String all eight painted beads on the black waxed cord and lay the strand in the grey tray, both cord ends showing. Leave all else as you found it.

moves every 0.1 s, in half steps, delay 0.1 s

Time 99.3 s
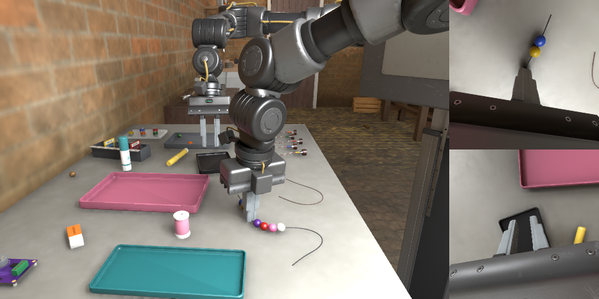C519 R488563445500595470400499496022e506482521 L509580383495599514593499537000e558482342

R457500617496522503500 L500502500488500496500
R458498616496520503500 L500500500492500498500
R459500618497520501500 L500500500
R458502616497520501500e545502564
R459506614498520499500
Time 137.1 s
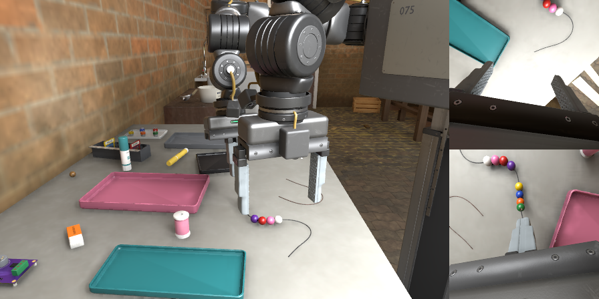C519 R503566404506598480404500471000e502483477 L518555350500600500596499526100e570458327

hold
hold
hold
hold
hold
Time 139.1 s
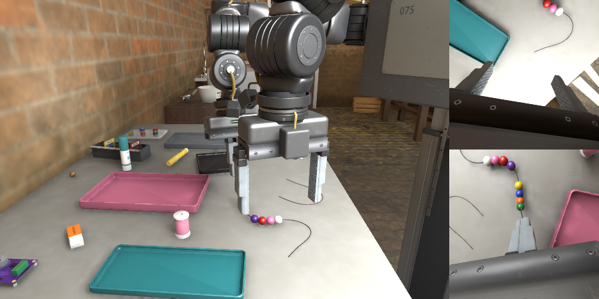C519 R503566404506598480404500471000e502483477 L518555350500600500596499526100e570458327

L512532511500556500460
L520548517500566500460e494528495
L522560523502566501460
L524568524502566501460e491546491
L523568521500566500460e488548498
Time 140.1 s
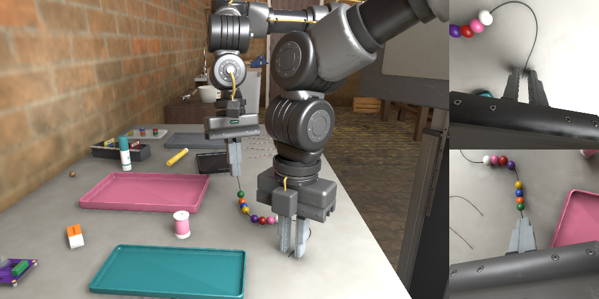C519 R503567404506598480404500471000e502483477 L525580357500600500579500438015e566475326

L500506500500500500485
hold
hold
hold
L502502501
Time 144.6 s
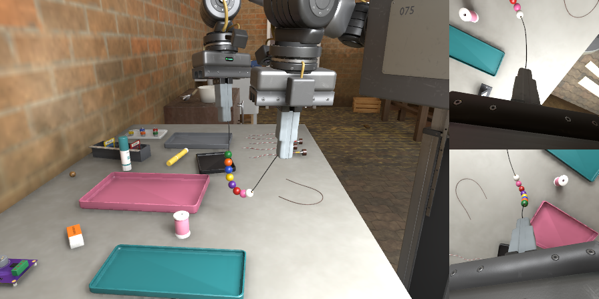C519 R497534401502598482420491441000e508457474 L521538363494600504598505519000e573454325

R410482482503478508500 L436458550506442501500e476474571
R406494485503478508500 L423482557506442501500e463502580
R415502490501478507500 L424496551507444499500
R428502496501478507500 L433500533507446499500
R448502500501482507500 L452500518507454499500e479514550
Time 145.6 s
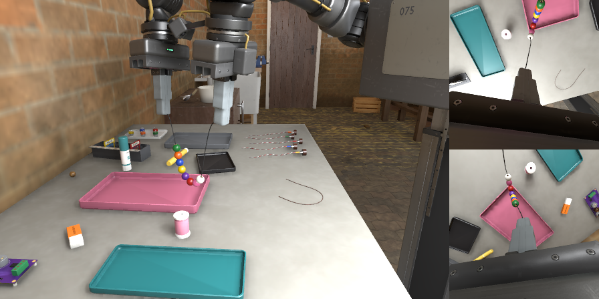C519 R469530397498599484442486420000e514456454 L497530377490599508558499581000e562453350

hold
R500500500
hold
hold
hold
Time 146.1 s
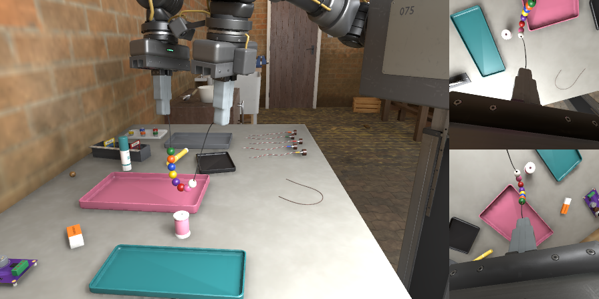C519 R468530397497599484442486420000e514456454 L497530377490599508558500581000e563453350

hold
hold
hold
hold
hold
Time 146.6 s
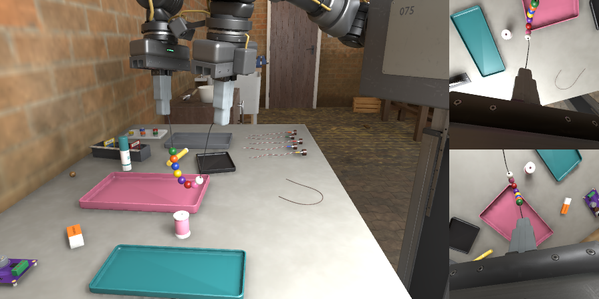C519 R468530397497599484442486420000e514456454 L497530377490599508558500581000e563453350

hold
B501500498
B502500491
B503500479
R498500504 L498500504 B505500468
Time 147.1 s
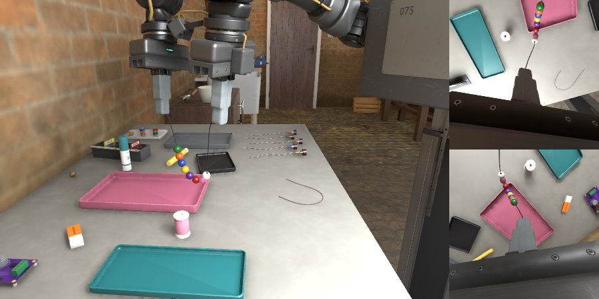C519 R467530400497599484440486421000e514456456 L496530379490599508560500580000e561453350

B507500458
R497500505 B508500448
R498500504 B509499440
L501500503 B510499433
B511499429
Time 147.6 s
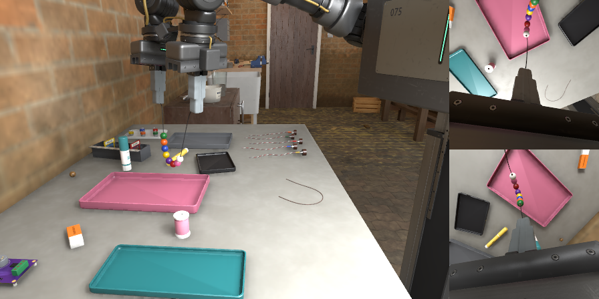C519 R459530432494599485426486434000e515456476 L483530406492599510574500567000e544453364

R501500503 B512499424
R501500503 L501498503 B512499423
B512499423
B512499425
B512499426
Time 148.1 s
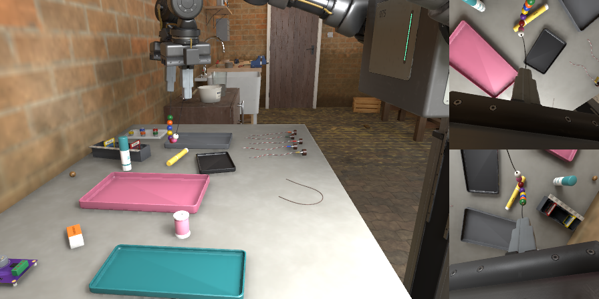C519 R459530482490599487411486458000e525456507 L474530450495599511590500544000e521453392

B511499431
L500500500 B509499439
B508499447
B507499456
R500498496 L500498496 B505500465
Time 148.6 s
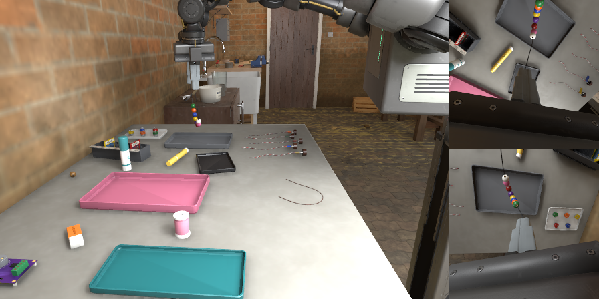C519 R469530521487599490403485480000e540456531 L477530487498599512598500521000e508453420

B504500476
R500500496 L500500496 B502500488
R498498495 L498500495
hold
hold
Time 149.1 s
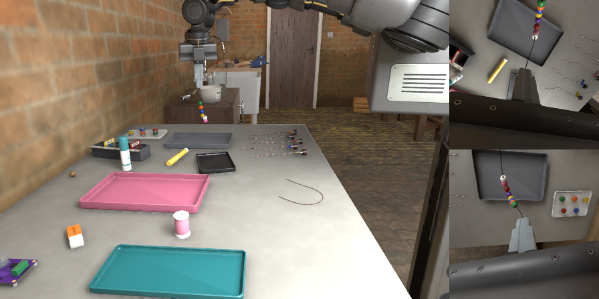C519 R473530530487599490402486485000e546456537 L478530495498599512599500515000e505453429

hold
hold
hold
hold
hold
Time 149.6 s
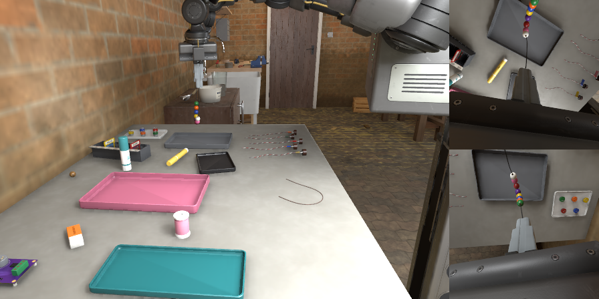C519 R473530530487599491402486485000e545456537 L478530495498599512599500515000e505453429

hold
hold
hold
hold
hold
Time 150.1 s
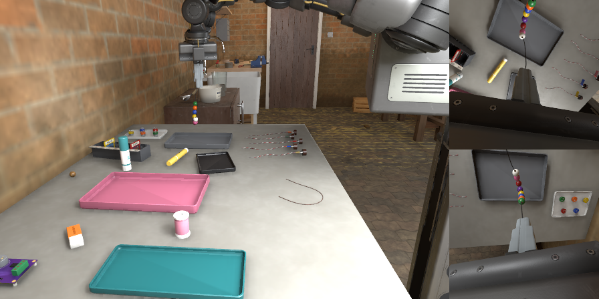C519 R473530530487599491402486485000e545456537 L478530495498599512599500515000e505453429

hold
hold
hold
hold
hold
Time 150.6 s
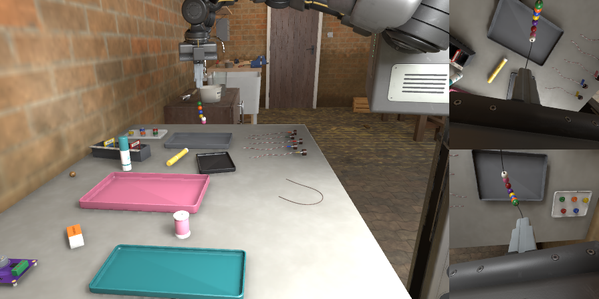C519 R473530530487599491402486485000e545456537 L478530495498599513599500515000e505453429

hold
hold
hold
hold
hold
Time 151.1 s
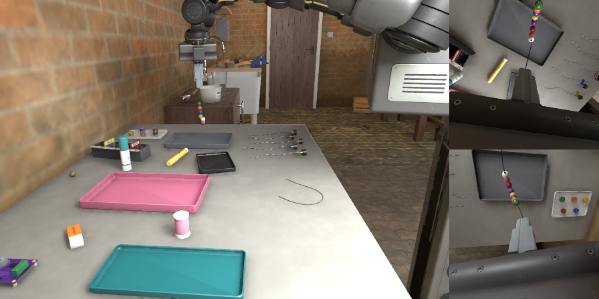C519 R473530530487599491402486485000e545456537 L478530495498599513599500515000e505453429

R501502498 L501502498
R498514495 L500514496
R496528491500498500500 L500526491500498500500
R497530489 L498530490
R497526492 L497524492500498500500
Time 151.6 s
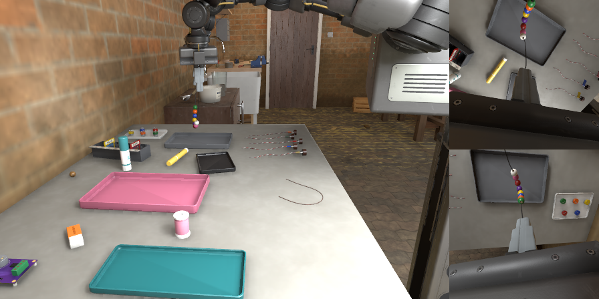C519 R472533529487599491402485485000e545458537 L478533494498599512599500516000e504455428

R498514495 L500514496
hold
hold
hold
hold
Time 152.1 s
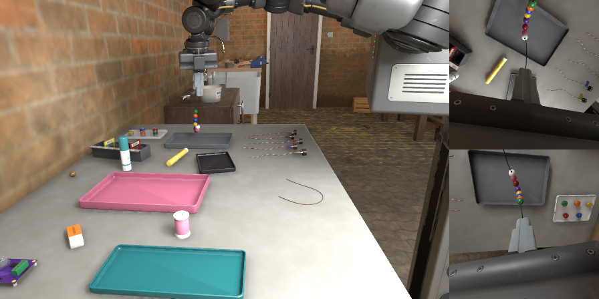C519 R472536527487599491402485485000e544460537 L478536493498599512599500517000e502457427

hold
hold
hold
hold
hold
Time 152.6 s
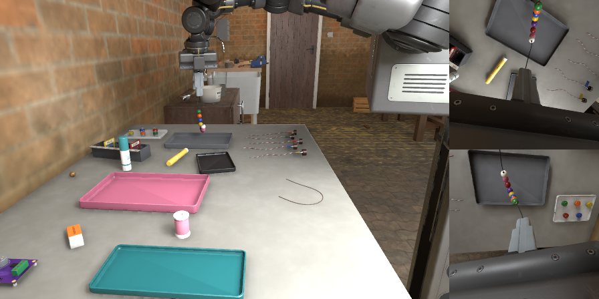C519 R472537527487599490402486485000e544460537 L478536493498599512599500517000e502457427

hold
hold
hold
hold
hold
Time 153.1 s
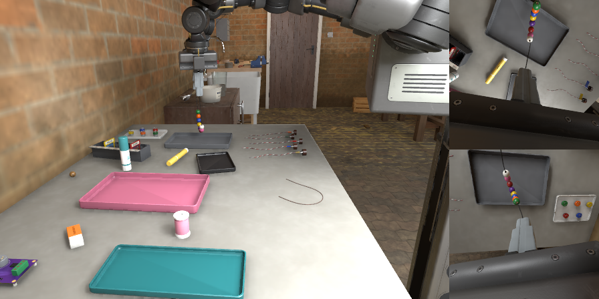C519 R472537527487599490402486485000e544460537 L478536493498599512599500517000e502457427

hold
hold
hold
hold
hold
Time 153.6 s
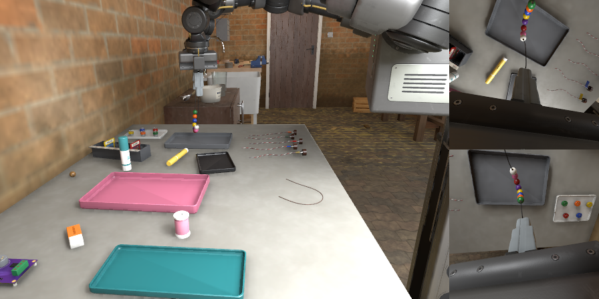C519 R472537527487599490402486485000e544460537 L478536493498599512599500517000e502457427

hold
hold
hold
hold
hold
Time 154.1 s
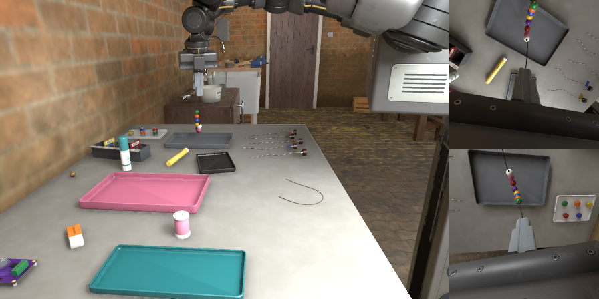C519 R472537527487599490402486485000e544460537 L478536493498599512599500517000e502457427

hold
hold
hold
hold
hold
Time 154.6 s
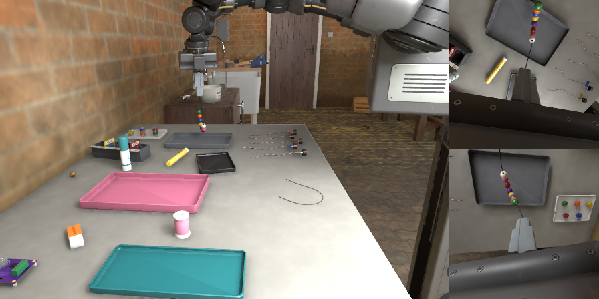C519 R472537527487599490402486485000e544460537 L478536493498599512599500517000e502457427

hold
hold
hold
hold
hold
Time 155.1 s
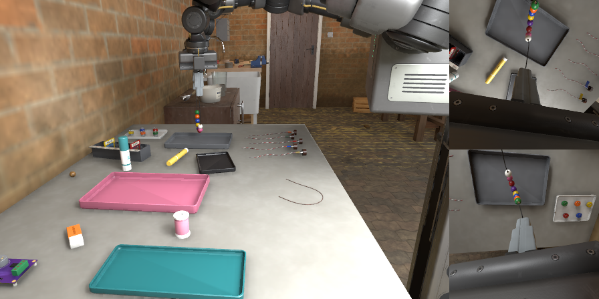C519 R472537527487599490402486485000e544460537 L478536493498599512599500517000e502457427

hold
hold
hold
hold
hold
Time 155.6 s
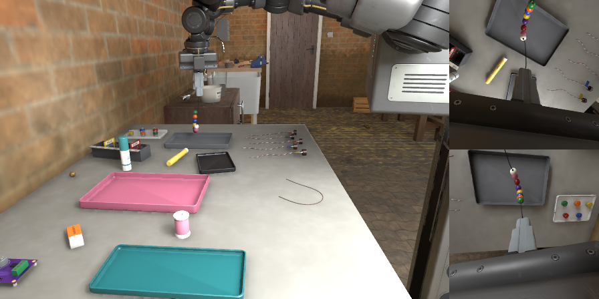C519 R472537527487599490402486485000e544460537 L478536493498599512599500517000e502457427

hold
hold
hold
hold
hold
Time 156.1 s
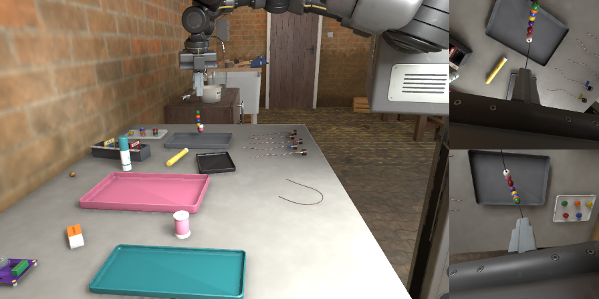C519 R472537527487599490402486485000e544460537 L478536493498599512599500517000e502457427

hold
hold
hold
hold
hold
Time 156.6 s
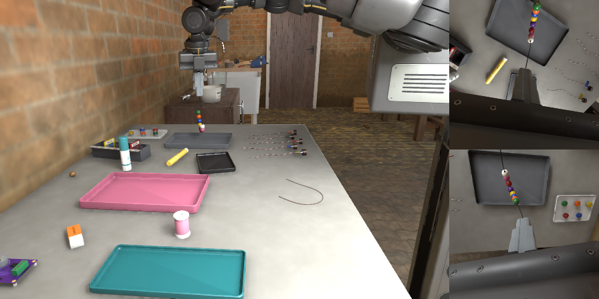C519 R472537527487599490402486485000e544460537 L478536493498599512599500517000e502457427

hold
hold
hold
hold
hold
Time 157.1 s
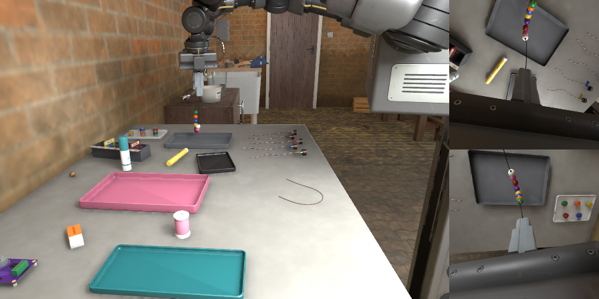C519 R472537527487599490402486485000e544460537 L478536493498599512599500517000e502457427

hold
hold
hold
hold
hold
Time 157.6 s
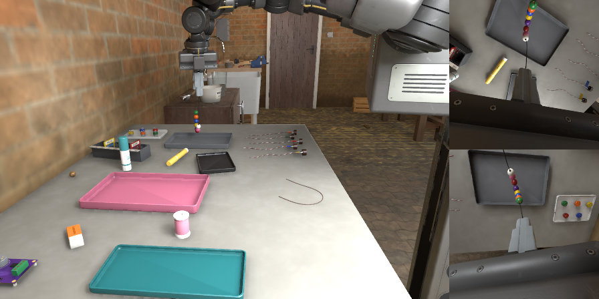C519 R472537527487599490402486485000e544460537 L478536493498599512599500517000e502457427

hold
hold
hold
hold
hold
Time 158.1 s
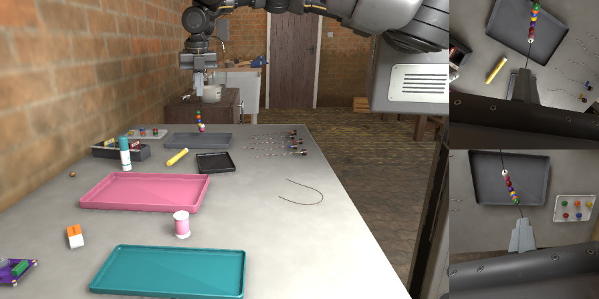C519 R472537527487599490402486485000e544460537 L478536493498599512599500517000e502457427

hold
hold
hold
hold
hold
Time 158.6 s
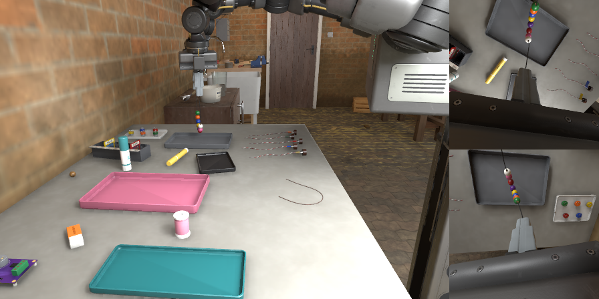C519 R472537527487599490402486485000e544460537 L478536493498599512599500517000e502457427

hold
hold
hold
hold
hold
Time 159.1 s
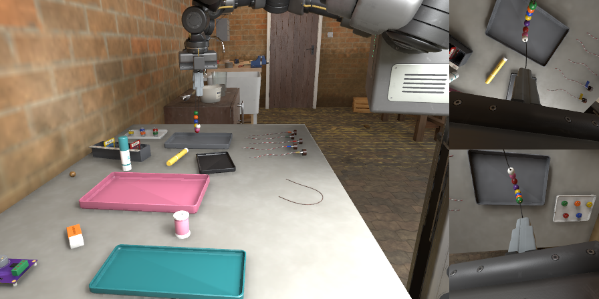C519 R472537527487599490402486485000e544460537 L478536493498599512599500517000e502457427

hold
hold
R502532501 L500532500
R502564501500502500500 L500564500499502502500
R505570503498518499500 L492570498499518502500
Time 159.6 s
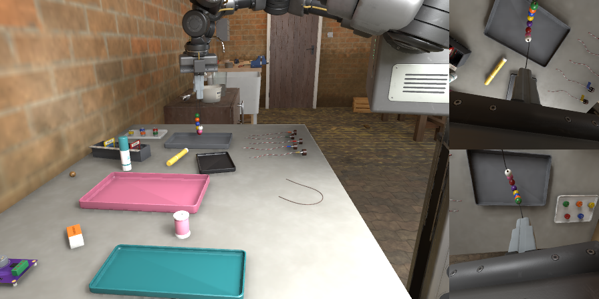C519 R472541527487599491402486485000e544461538 L478541493498599512599500516000e502458427

R512558506496538498500 L484558496500536504500
R526548507495558497500 L476548494503556508500
R536544505496574495500 L471544494503574511500
R538542500494586495500 L463542497501586516500e502512510
R542546497493594492500e513536532 L458544503499594520500e506514519
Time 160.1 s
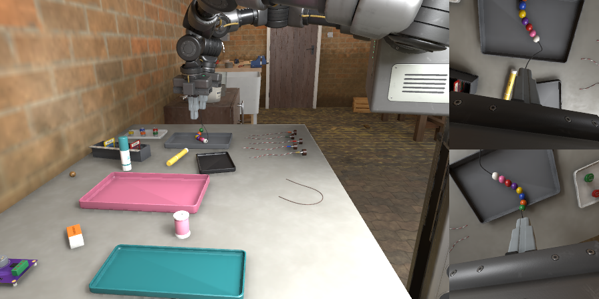C519 R478556529486599494406489533000e545472547 L472556492498599514595506469000e499467427

R542542493494596490500e506524519 L455540508497598523500e504536522
R543540486495598488500e503520508 L457540514496600525500e502548522
R542542479497598489500e496518498 L459544519495598527500e507554526
R541548474497596489500e492516489 L461548523493596530500e508560527
R537550472497592489500e490522486 L466550527493590530500e509560525
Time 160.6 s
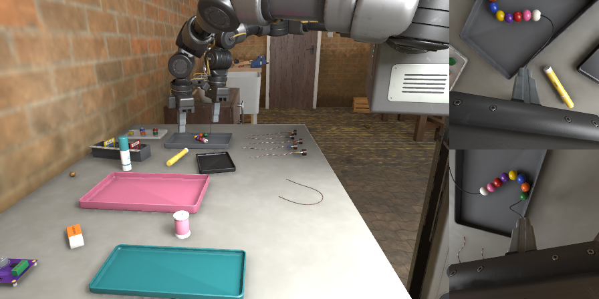C519 R489567525492600500467497594000e547479552 L461567495489598515531518407000e500476433

R530546473497580489500e490532486 L472546528494578529500e510556519
R522538475496564491500e489534487 L478538525494564524500e509546518
R515530481497550494500 L485528519497548519500e507532508
R509522487500530496500 L492518511499528511500e505518503
R504516493501512498500 L497510505500512504500e501512503
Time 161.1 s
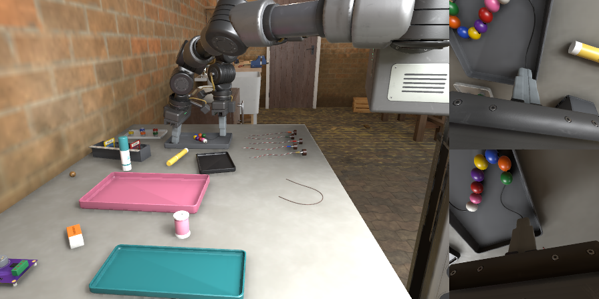C519 R496578519500600500527500596000e544486549 L454577501479596520469513406000e503490439

R502510496 Le499508502
hold
hold
hold
hold
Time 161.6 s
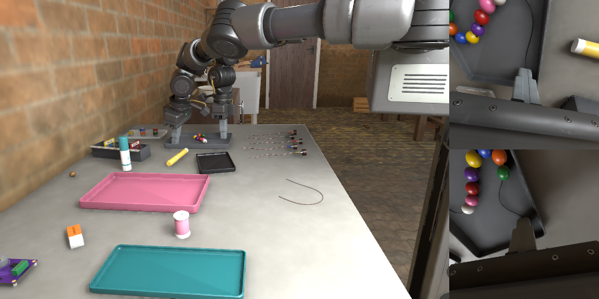C519 R496580519500600500530500595000e544488548 L454578502479596521466513407000e503491439

R500498500500502500500
hold
R500500500
hold
hold
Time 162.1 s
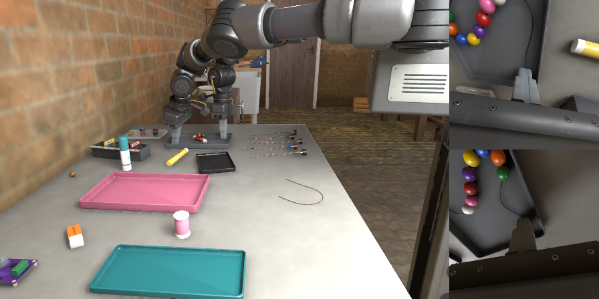C519 R496580519500600500531500595000e544488548 L454578501479596521467513407000e503491439

hold
R500500500500500500516 L500500500500500500516
hold
hold
hold
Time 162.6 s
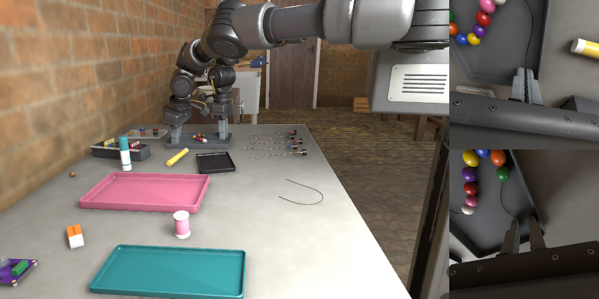C519 R496580519500600500531500595016e544489548 L454578501479596521467513407009e503491439

hold
hold
R500496500 L500496500
R500482500 L500484500
R502462501e503466506 L501466498
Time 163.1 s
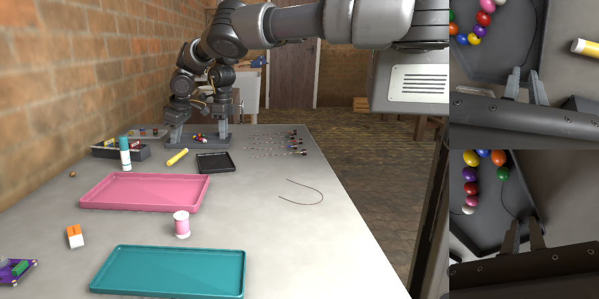C519 R496580519500600500531500595016e544488548 L454578502479596521467513407016e503491439

R509438500e506442505 L500440496
R517420502500500500540e516432517 L497422492500500500540
R531416505500500500540e523424521 L490414486500500500540
R544420507500500500540e531426527 L487418482500500500540
R545428508500500500540e534432527 L485424481500500500540
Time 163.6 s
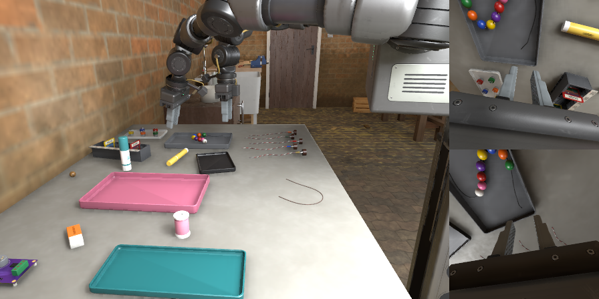C519 R501561520500600500531500595040e547474551 L453560499479595521466513407031e501479435

R542436506499500497540e534436522 L487432482500500500540
R534452504499500497534e525452513 L490450484498500499537
R523466503 L492464489
R512484504 L496484495
hold
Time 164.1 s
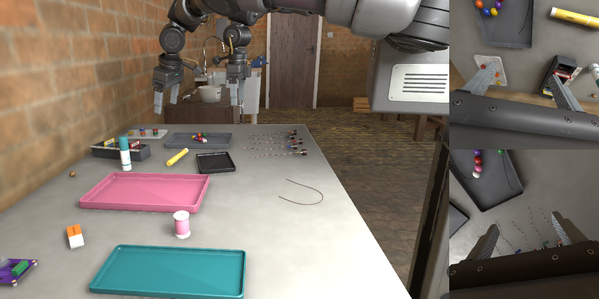C519 R509548521500600500531500595090e555459557 L450546495479596520466512407090e501469431

hold
L500500500
hold
hold
hold
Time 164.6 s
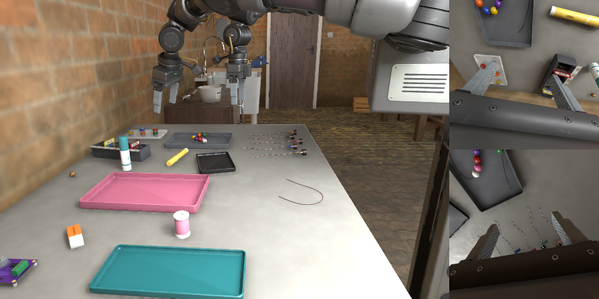C519 R510547521500600500531500595090e555459557 L450546495479596520466512407090e501469431

hold
hold
hold
hold
hold
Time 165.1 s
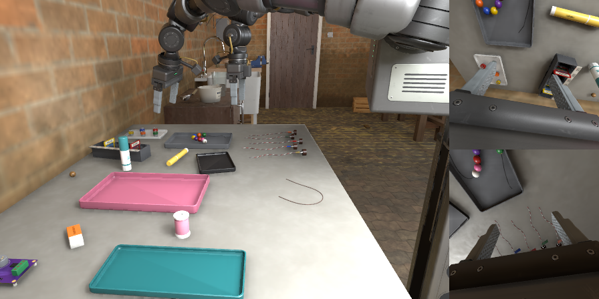C519 R510548521500600500531500595090e555459557 L450546495479596520466512407090e501469431

hold
hold
hold
hold
hold
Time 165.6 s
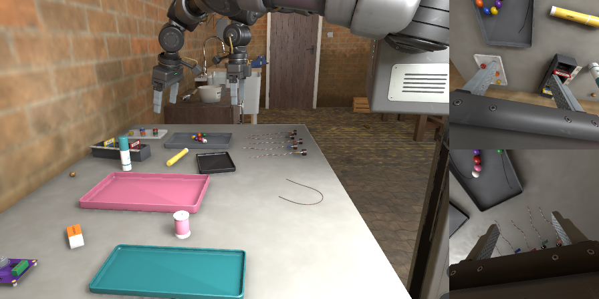C519 R510548521500600500531500595090e555459557 L450546495479596520466512407090e501469431

done
